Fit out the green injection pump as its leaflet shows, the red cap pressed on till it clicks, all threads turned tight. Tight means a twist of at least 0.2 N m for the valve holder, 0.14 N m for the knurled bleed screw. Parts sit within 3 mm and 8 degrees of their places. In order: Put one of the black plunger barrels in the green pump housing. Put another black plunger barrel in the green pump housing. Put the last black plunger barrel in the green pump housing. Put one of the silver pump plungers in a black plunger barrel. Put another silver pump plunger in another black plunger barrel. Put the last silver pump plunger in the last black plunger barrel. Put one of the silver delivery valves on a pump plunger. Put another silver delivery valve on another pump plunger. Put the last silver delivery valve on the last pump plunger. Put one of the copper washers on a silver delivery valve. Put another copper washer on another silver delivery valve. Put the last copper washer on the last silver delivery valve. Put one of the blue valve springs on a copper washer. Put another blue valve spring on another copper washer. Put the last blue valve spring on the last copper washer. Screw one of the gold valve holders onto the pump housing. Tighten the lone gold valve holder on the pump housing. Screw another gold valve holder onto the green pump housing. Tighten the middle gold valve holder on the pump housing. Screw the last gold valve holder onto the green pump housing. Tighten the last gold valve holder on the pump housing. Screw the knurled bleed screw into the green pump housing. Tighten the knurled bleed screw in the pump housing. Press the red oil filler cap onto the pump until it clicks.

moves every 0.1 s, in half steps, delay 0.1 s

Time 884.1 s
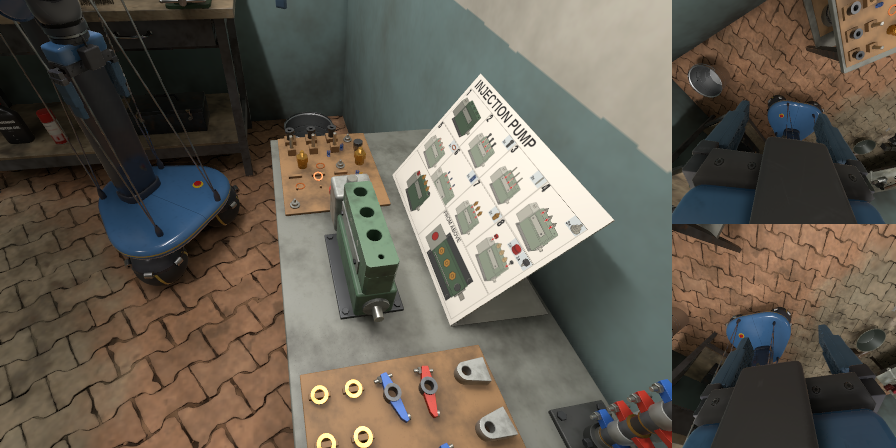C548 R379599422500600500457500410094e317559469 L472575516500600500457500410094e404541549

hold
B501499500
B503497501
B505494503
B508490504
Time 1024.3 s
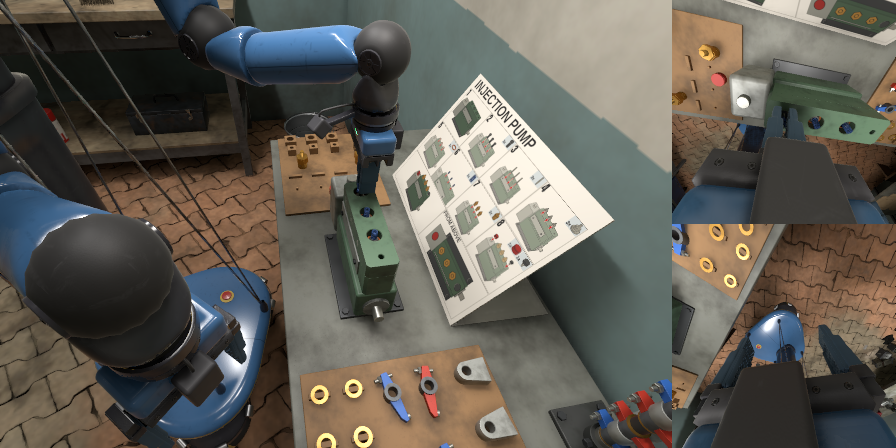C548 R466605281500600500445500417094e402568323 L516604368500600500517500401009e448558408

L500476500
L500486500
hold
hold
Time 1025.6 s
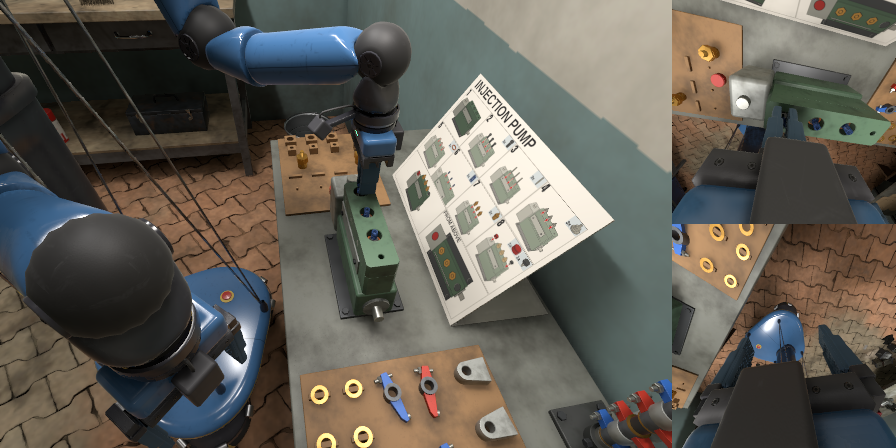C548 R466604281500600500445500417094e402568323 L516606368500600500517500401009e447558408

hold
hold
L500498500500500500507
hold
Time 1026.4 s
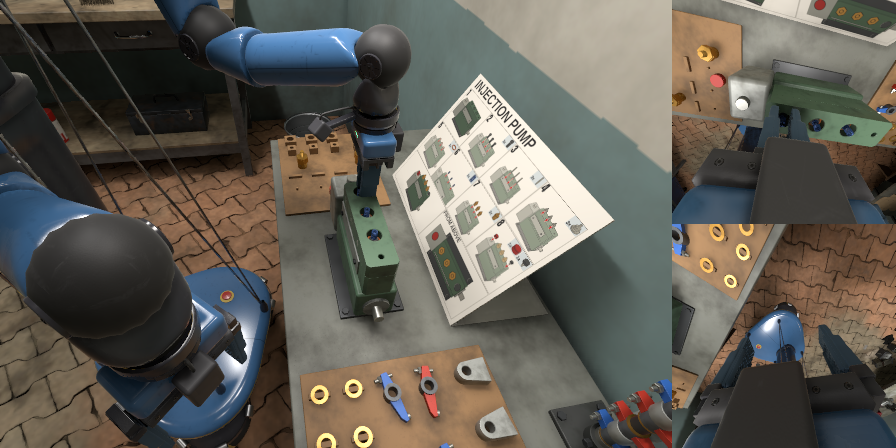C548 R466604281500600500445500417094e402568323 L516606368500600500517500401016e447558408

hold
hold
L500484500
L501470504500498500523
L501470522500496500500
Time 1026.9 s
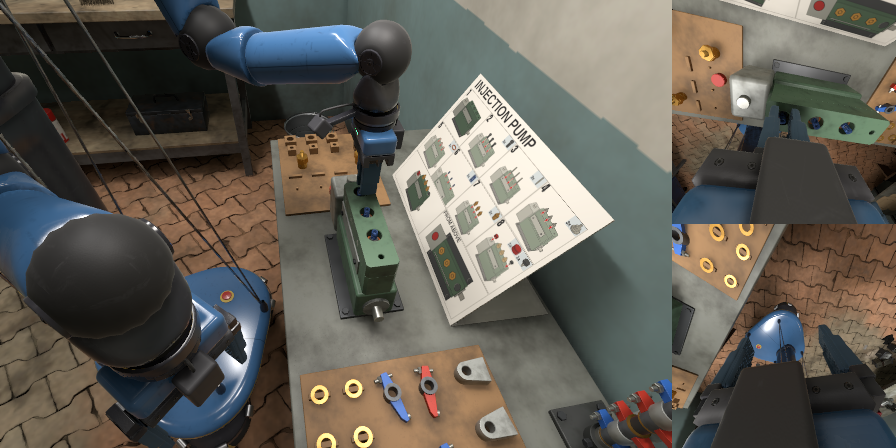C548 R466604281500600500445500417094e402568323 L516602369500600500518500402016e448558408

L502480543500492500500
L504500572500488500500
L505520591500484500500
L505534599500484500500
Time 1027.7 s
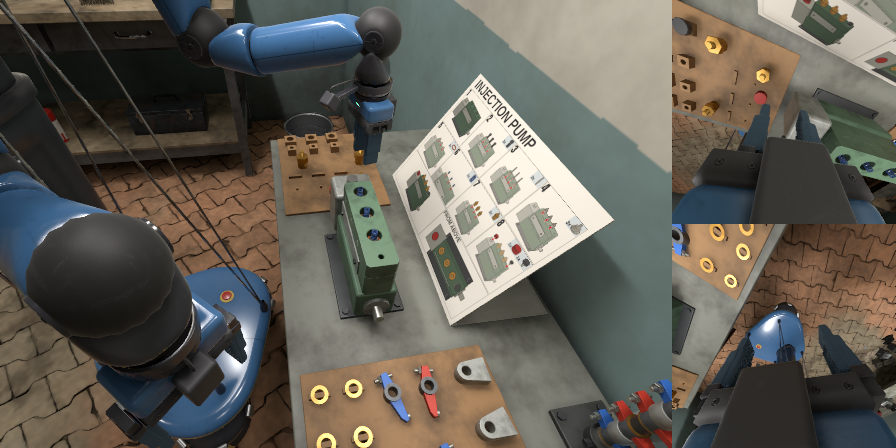C548 R466604281500600500445500417094e402568323 L518616405500600500539500408039e441563422

L504578548501492498500
L502566530501494498500
L500542519
L501520509
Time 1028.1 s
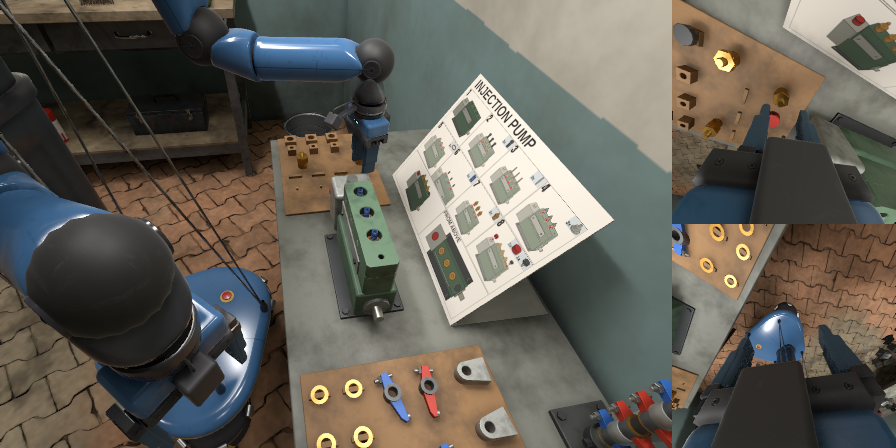C548 R466604281500600500445500417094e402568323 L518628411500600500542500409039e439564424

hold
L500498500
hold
L500502500
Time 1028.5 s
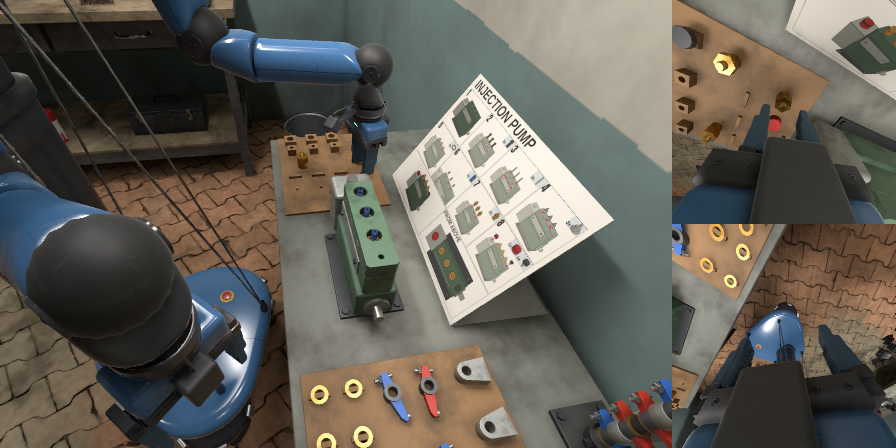C548 R466604281500600500445500417094e402568323 L518628412500600500542500409039e439564424

L500514500500498500500
L499526502
L499538502500498500500
L500542500
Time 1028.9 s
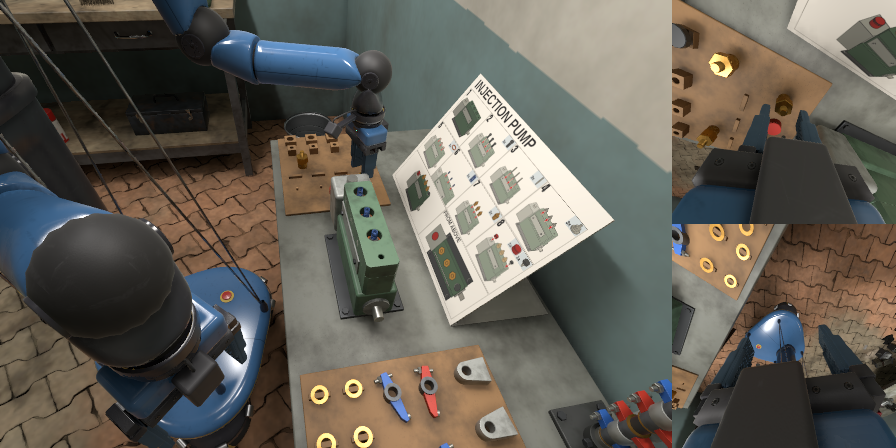C548 R466604281500600500445500417094e402568323 L518635412500600500543500410039e440564424

L500534500
L500522500
L498510499
hold
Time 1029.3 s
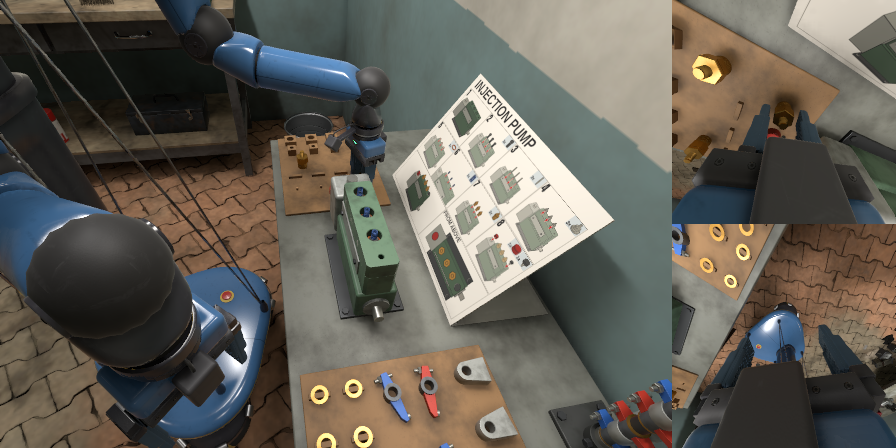C548 R466604281500600500445500417094e402568323 L518639412500600500543500410039e441563424

hold
L500500500500500500480
hold
hold
hold
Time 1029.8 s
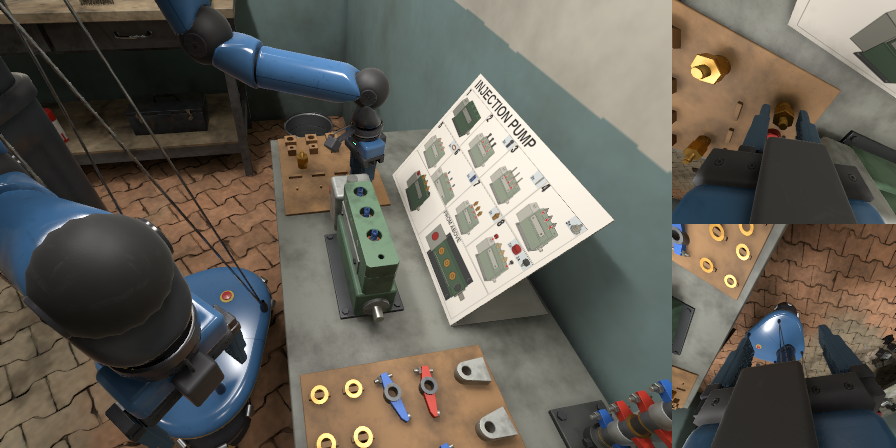C548 R466604281500600500445500417094e402568323 L518640412500600500543500410038e441563424

hold
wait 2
L499498502500500500492
hold
L500500500
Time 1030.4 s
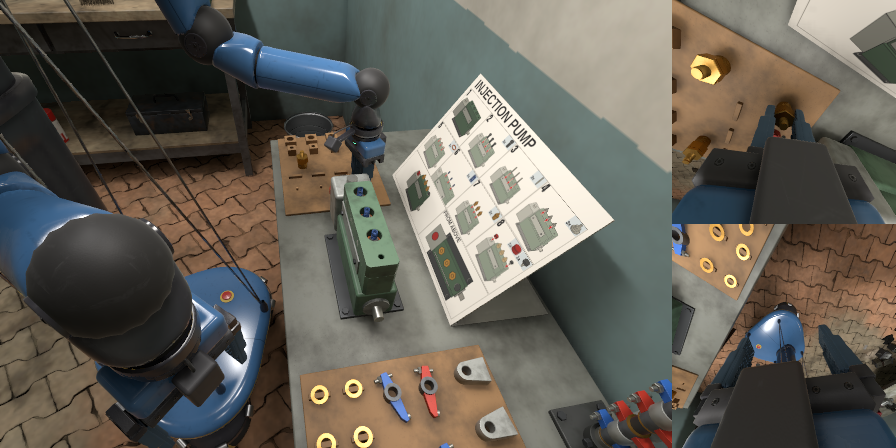C548 R466604281500600500445500417094e402568323 L518639412500600500543500410027e441563424

hold
L501496498
L499480497500498500500
L500460494
L500436483500492500500
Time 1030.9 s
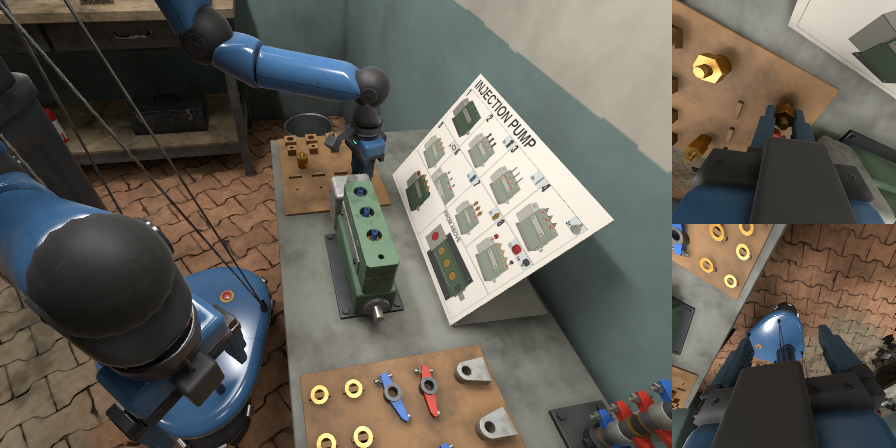C548 R466604281500600500445500417094e402568323 L518637412500600500544500410027e440564424

L499416472500486500500
L498406463499482502500
L498404457499480502500
L499410449500476500500
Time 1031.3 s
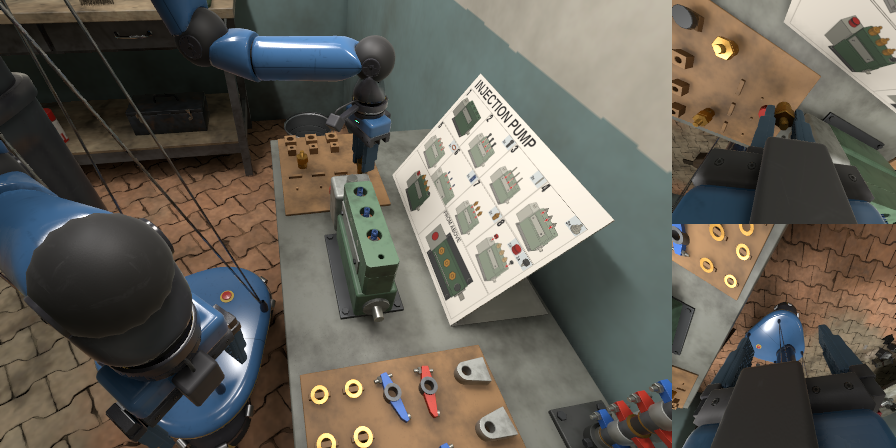C548 R466604281500600500445500417094e402568323 L518618405500600500554500416027e440563422

L501424439500470500500
L500442430499466502500
L499456425499464502500
L499464425500464500500
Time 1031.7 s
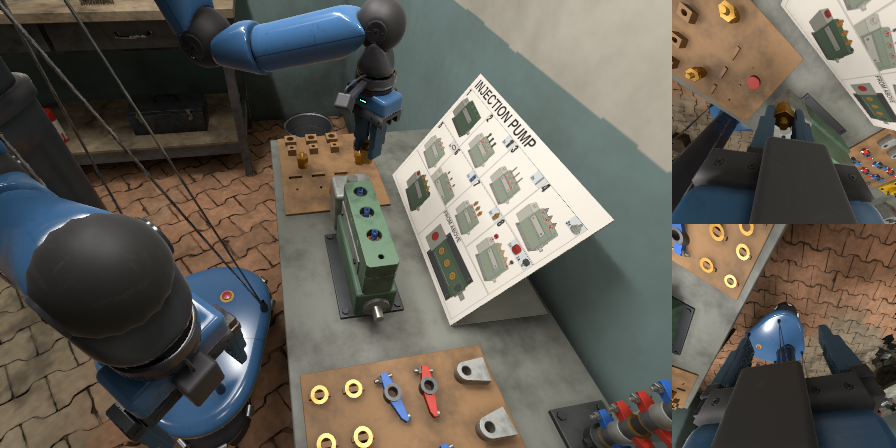C548 R466604281500600500445500417094e402568323 L518603391500600500572500430027e445561416

L499468425500464500500
L499474425500464500500
L499480425498464499500
L499488425498464499500
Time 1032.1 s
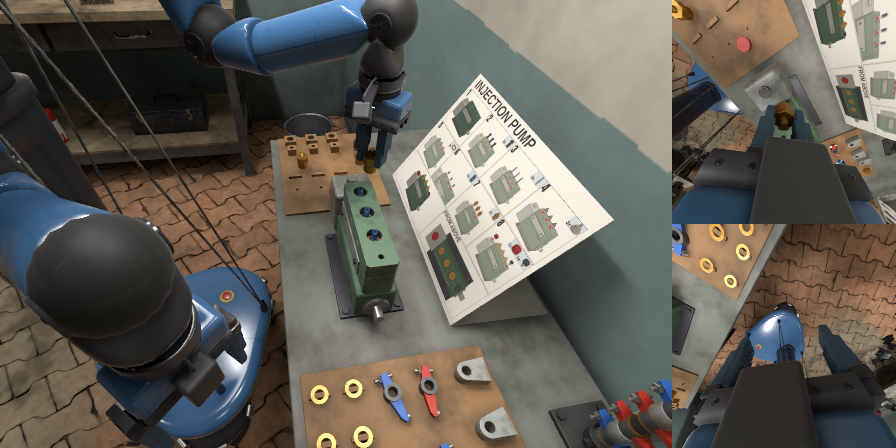C548 R466604281500600500445500417094e402568323 L518597372500600500590500456027e450558408

L499496425500464500500
L499498425500464500500
L499498425498464499500
L499498425498464499500
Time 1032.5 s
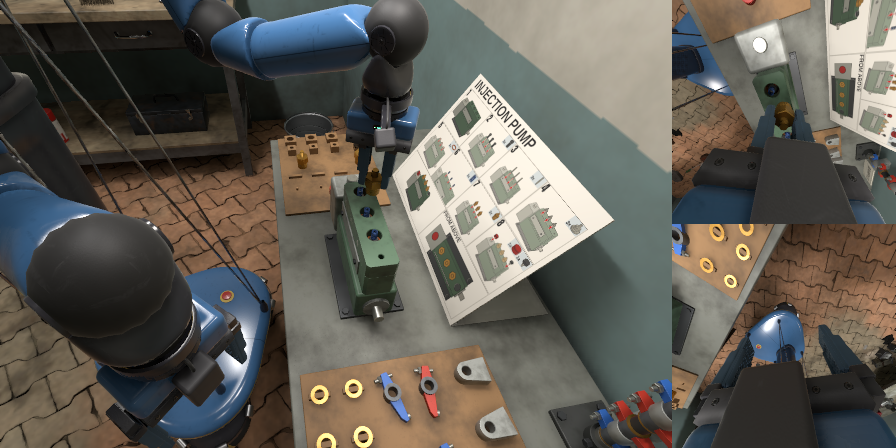C548 R466604281500600500445500417094e402568323 L518596358500600501598500479027e453553400

L499500427498466499500
L498502440500472500500
L498504459500480500500
L499502478498490499500
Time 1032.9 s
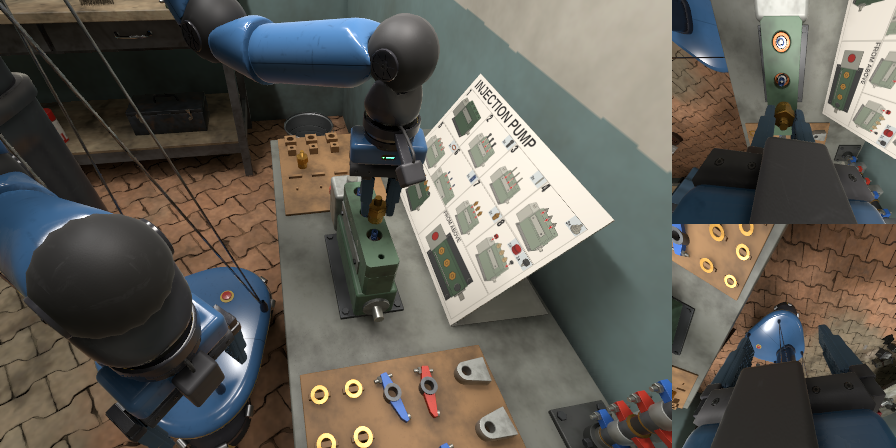C548 R466604281500600500445500417094e402568323 L518597343500600501600500502027e456548392

hold
hold
hold
hold
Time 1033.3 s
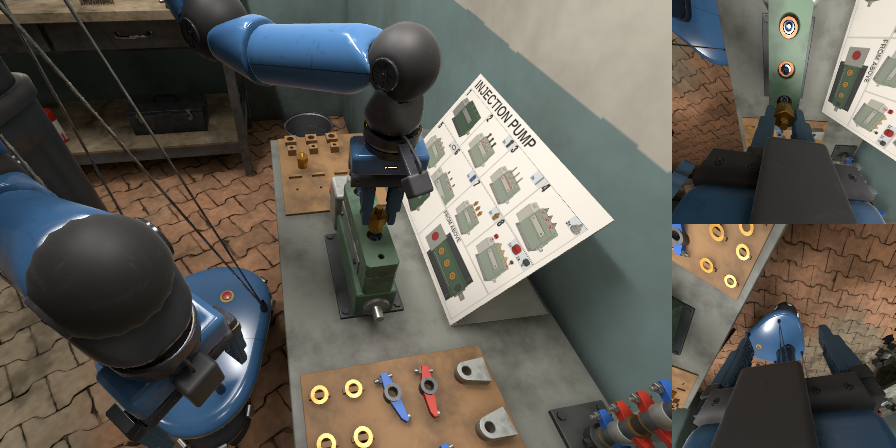C548 R466604281500600500445500417094e402568323 L518597342500600500600500505027e456548392

hold
L500508500
L500516500
L500520500
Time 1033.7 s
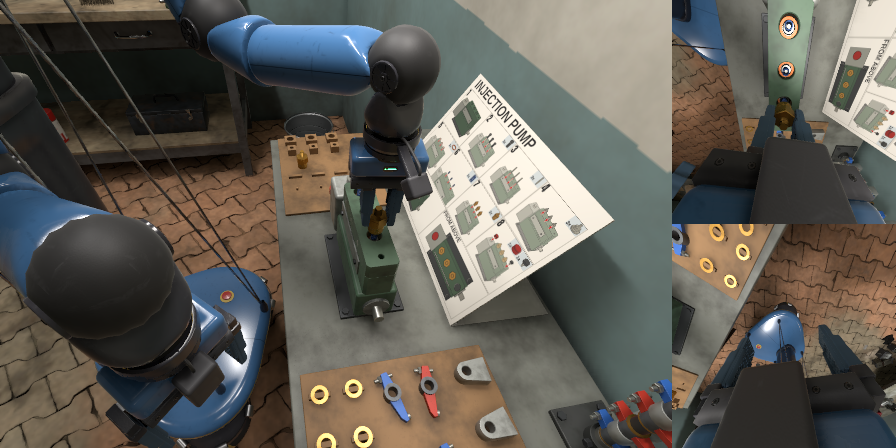C548 R466604281500600500445500417094e402568323 L518599342500600500600500505027e456548392

L500520500
L500520500
L500516500
L500510500
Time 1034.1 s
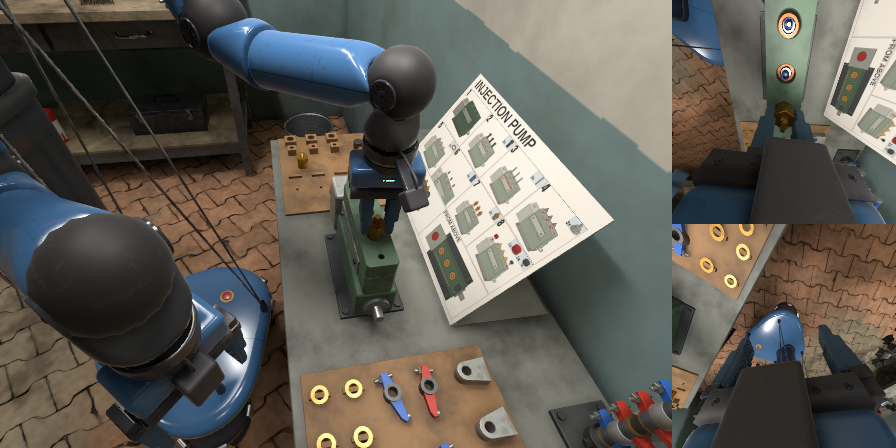C548 R466604281500600500445500417094e402568323 L518604342500600500600500505027e456548392

hold
hold
L501500498500532500500
L501500498500568500500
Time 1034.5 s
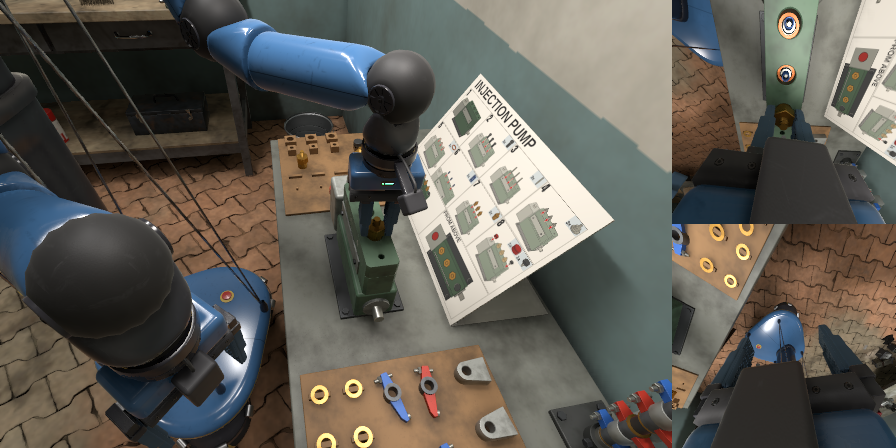C548 R466604281500600500445500417094e402568323 L518604342500600500599500488027e456548392

L500500500500590500500
L500500500500604500500
L498500499500608500500
L498500499500610500500
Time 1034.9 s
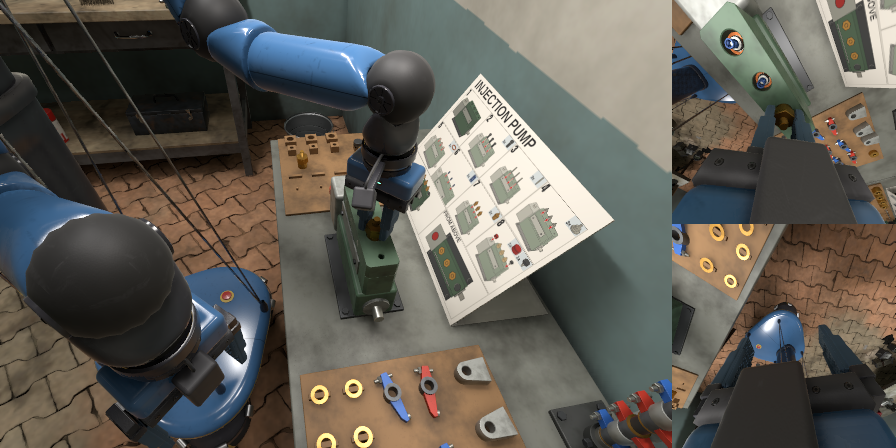C548 R466604281500600500445500417094e402568323 L518604342500600500570500428027e456548392

L498500499500610500500
L500500500500610500500
L500500500500610500500
L500500500500610500500
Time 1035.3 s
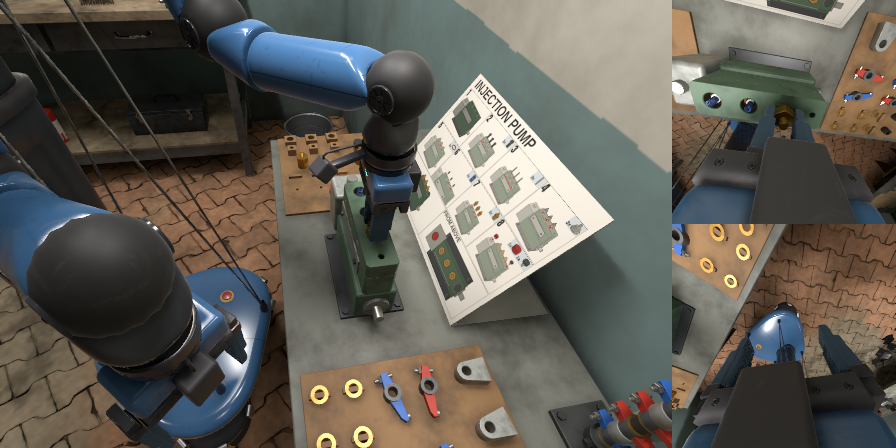C548 R466604281500600500445500417094e402568323 L518604342500600500493500400027e456548392

L500500500500610500500
L500500500500610500500
L500500500500610500500
L500500500500610500500
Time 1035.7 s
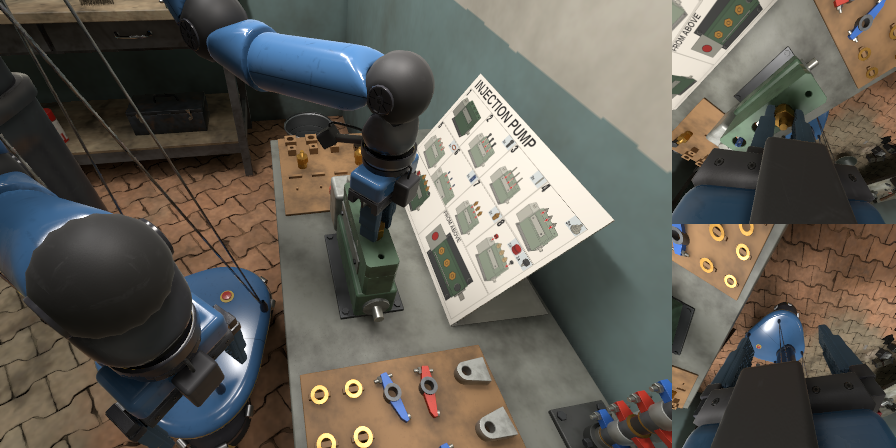C548 R466604281500600500445500417094e402568323 L518604342500600500415500447027e456548392

L500500500500610500500
L500500500500610500500
L500500500500610500500
L500500500500610500500
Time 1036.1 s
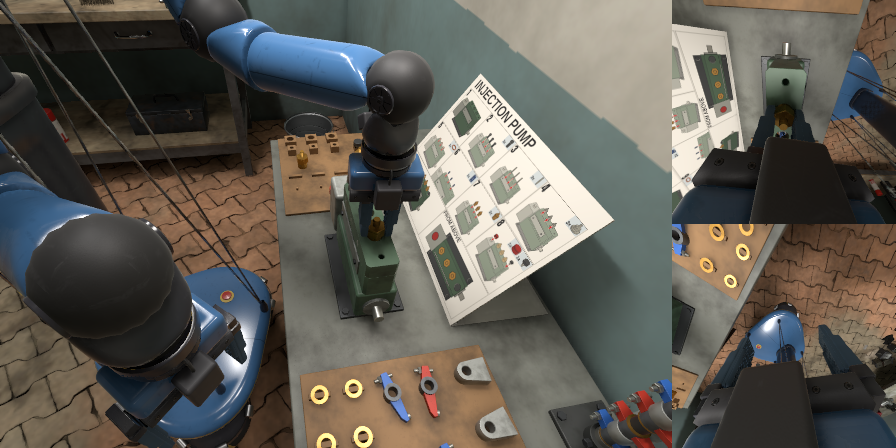C548 R466604281500600500445500417094e402568323 L518604342500600500404500527027e456548392

L500500500500610500500
L500500500500610500500
L500500500500612500500
L500500500500610500500
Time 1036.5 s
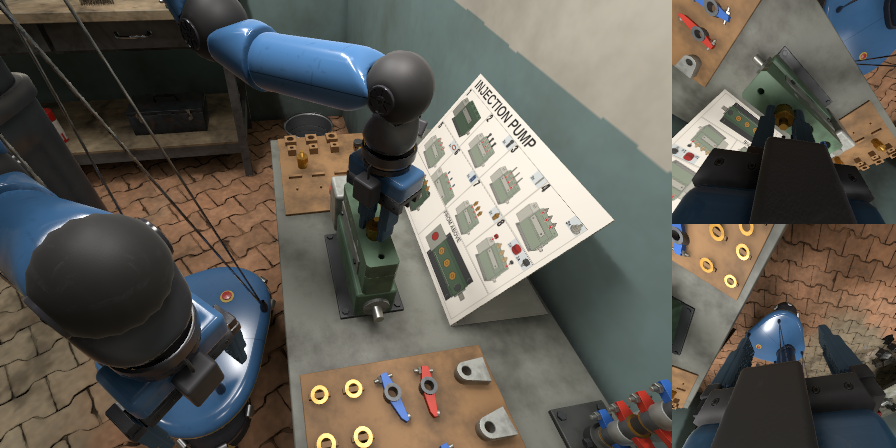C548 R466604281500600500445500417094e402568323 L518604342500600500447500585027e456548392

L500500500500610500500
L500500500500608500500
L500500500500596500500
L500500500500580500500
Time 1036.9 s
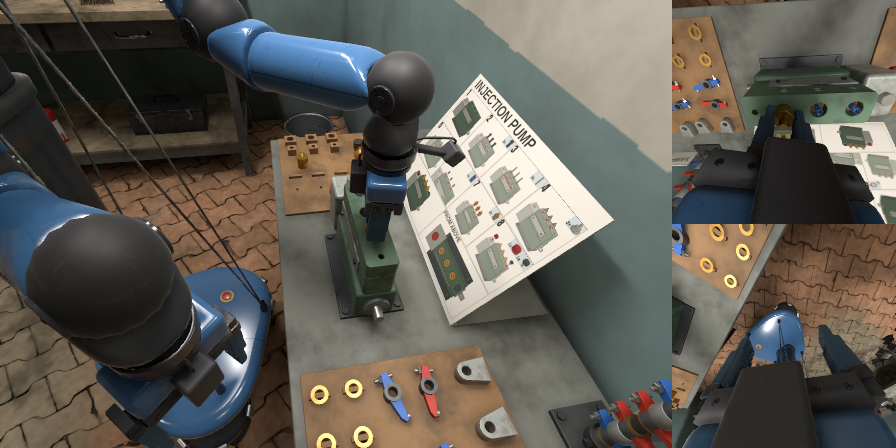C548 R466604281500600500445500417094e402568323 L518604342500600500530500595027e456548392

L500500500500546500500
L500500500500516500500
hold
hold
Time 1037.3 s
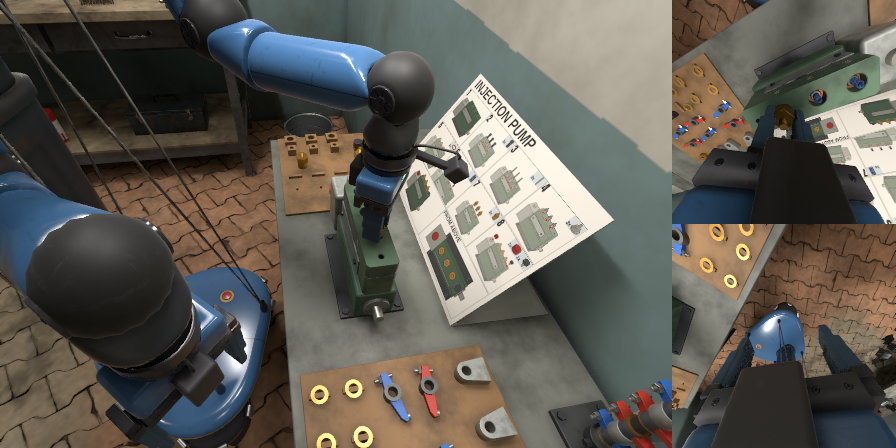C548 R466604281500600500445500417094e402568323 L518604342500600500543500590027e456548392

L500500500500498500510
hold
L500500500500500500500
hold
L500500500500494500500
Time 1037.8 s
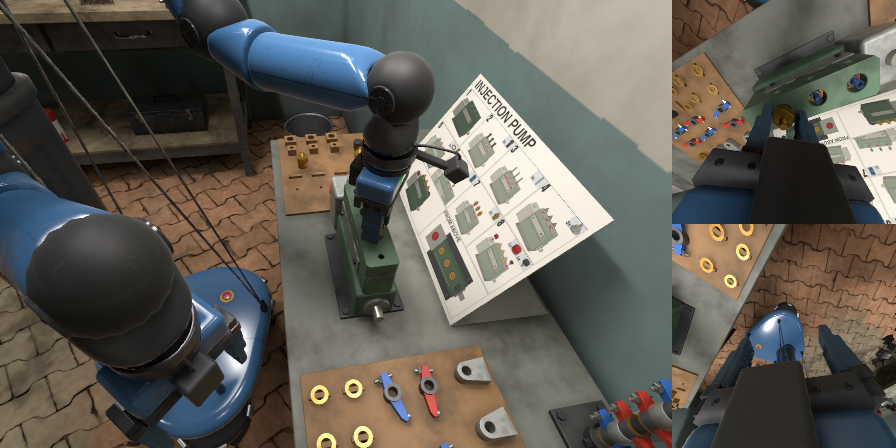C548 R466604281500600500445500417094e402568323 L518604342500600500542500591037e456548392

L500500500500466500500
L498498499500432500500
L498498499500408500500
L500500500500396500500
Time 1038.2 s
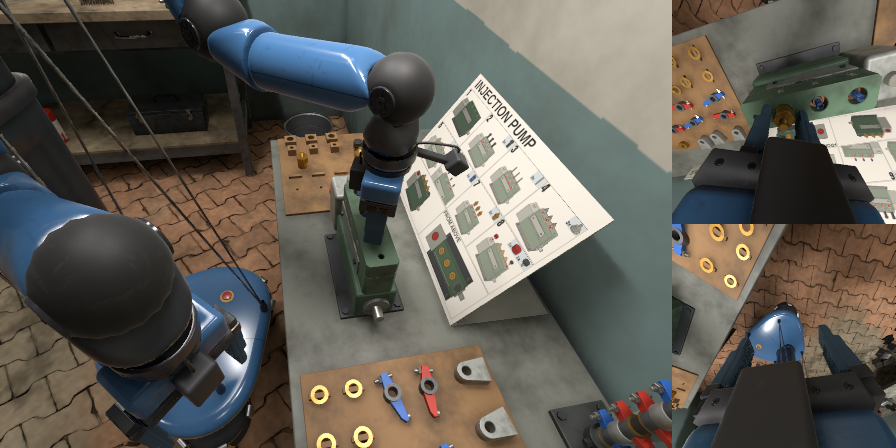C548 R466604281500600500445500417094e402568323 L518604342500600500508500600037e456548392

L500500500500392500500
L500500500500390500500
L499500502500390500500
L499500502500390500500
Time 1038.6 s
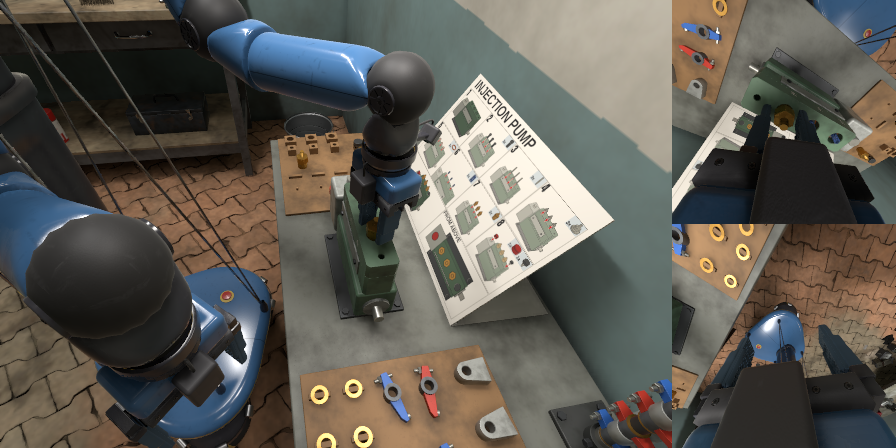C548 R466604281500600500445500417094e402568323 L518604342500600500432500574037e456548393

L500498500500390500500
L500500500500390500500
L500500500500390500500
L498500499500390500500
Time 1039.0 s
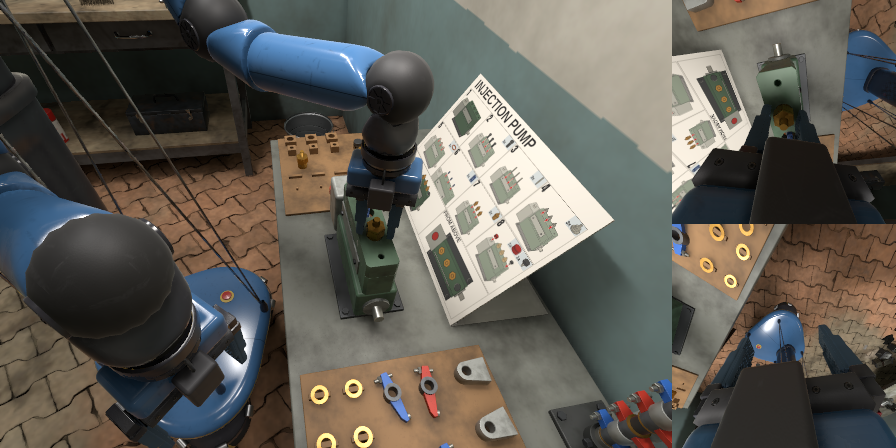C548 R466604281500600500445500417094e402568323 L518604342500600500401500489037e456548393

L498498499500390500500
L499500502499390502500
L500500500499390502500
L500500500500390500500
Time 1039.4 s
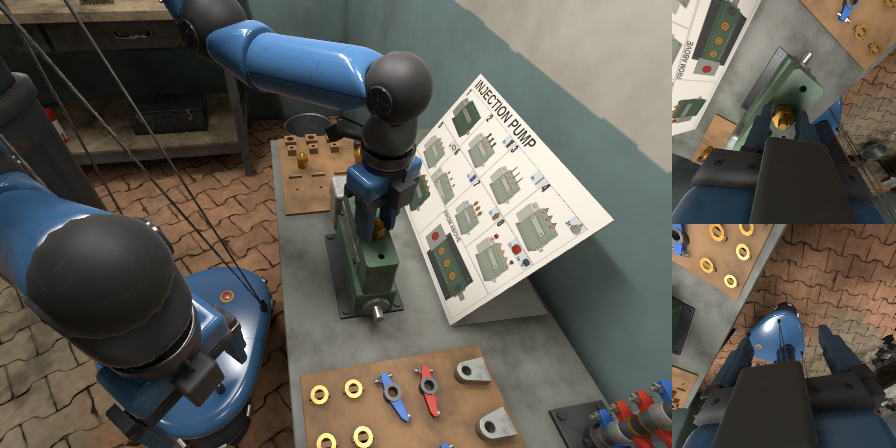C548 R466604281500600500445500417094e402568323 L518604342500600500434500425037e456548392

L500498500500390500500
L500498500500390500500
L500500500500390500500
L500500500500390500500
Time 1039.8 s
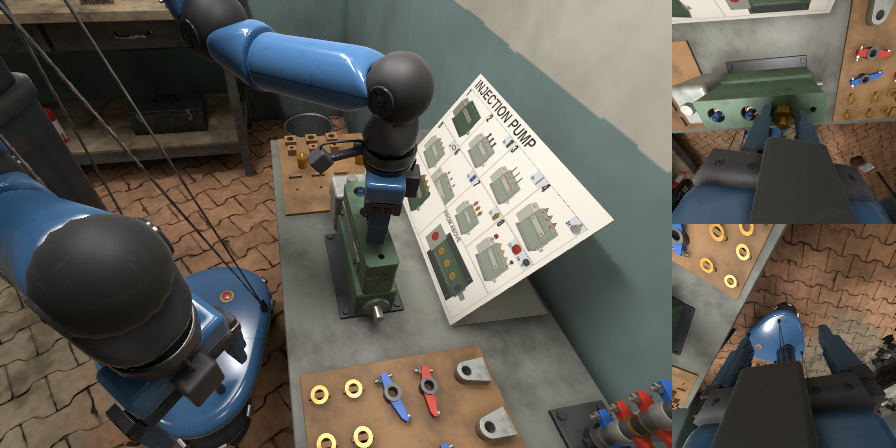C548 R466604281500600500445500417094e402568323 L518604342500600500522500402037e456548392

L500498500500390500500
L500498500500390500500
L500500500500390500500
L500500500500392500500
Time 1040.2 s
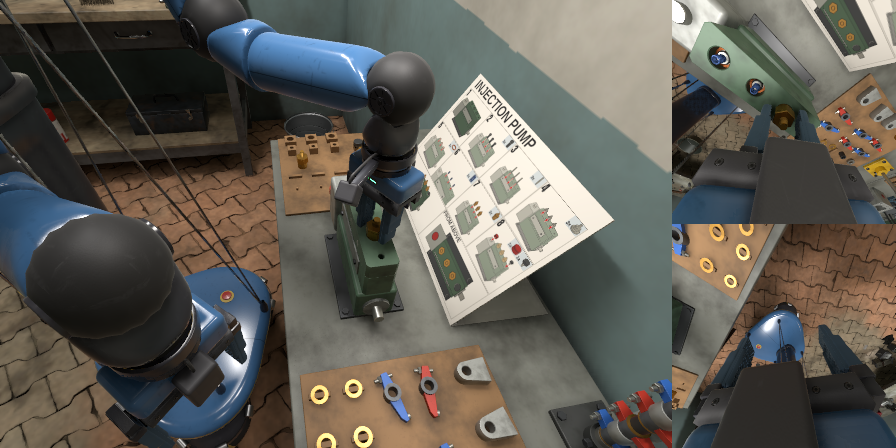C548 R466604281500600500445500417094e402568323 L518604342500600500582500442037e456548392

L500500500500402500500
L500498500500418500500
L500498500501450498500
hold
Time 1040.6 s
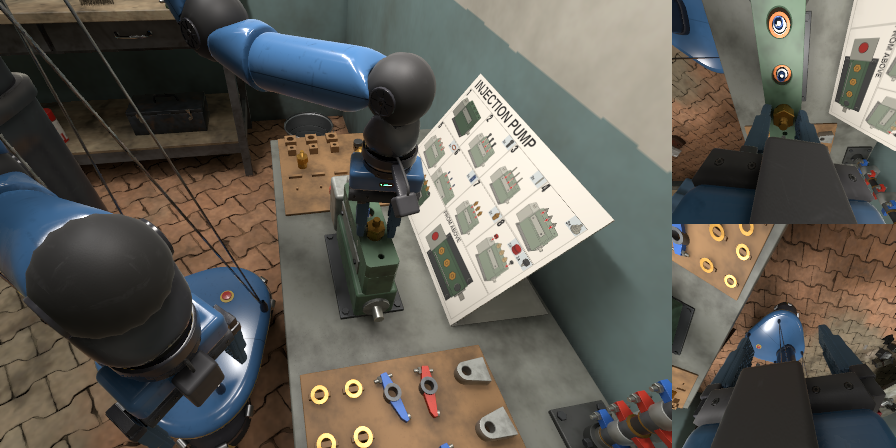C548 R466604281500600500445500417094e402568323 L518604342500600500600500506037e456548392

hold
L497500501500500500482
hold
L500500500
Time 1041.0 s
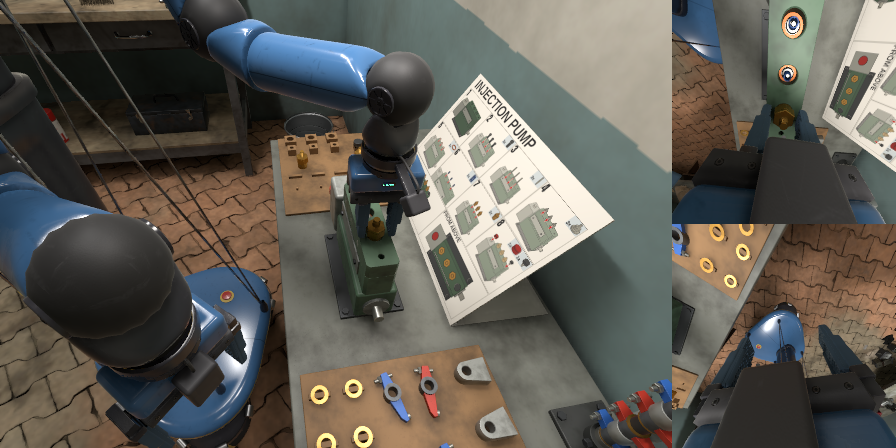C548 R466604281500600500445500417094e402568323 L518604342500600501600500509037e456548392

hold
hold
hold
L500500500500506500500
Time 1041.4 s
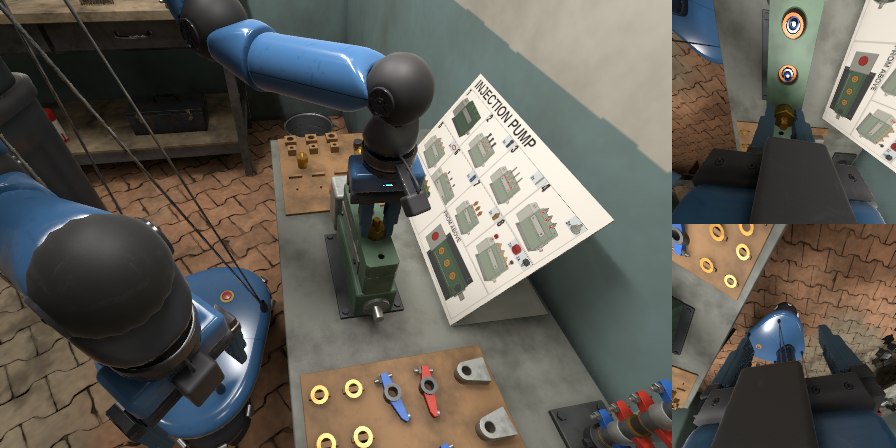C548 R466604281500600500445500417094e402568323 L518604342500600501600500509027e456548392

L500500500500536500500
L500500500500568500500
L500500500500592500500
L500500500500604500500
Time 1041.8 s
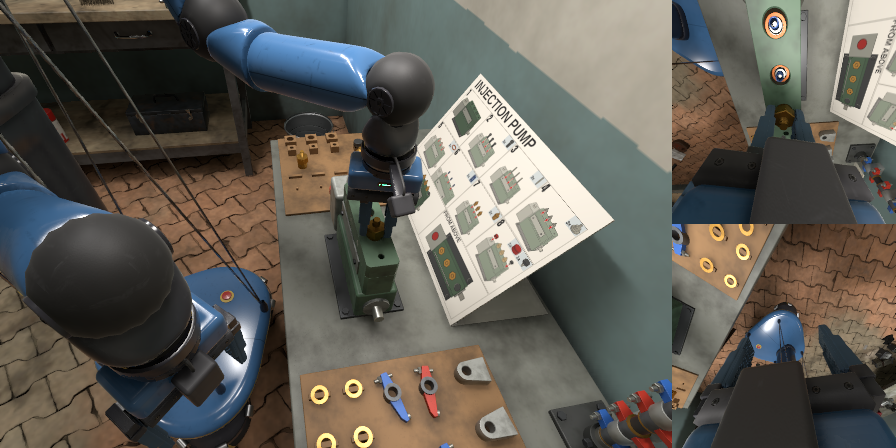C548 R466604281500600500445500417094e402568323 L518604342500600501593500464027e456548392

L500500500500610500500
L500500500500610500500
L500500500500610500500
L500500500500610500500
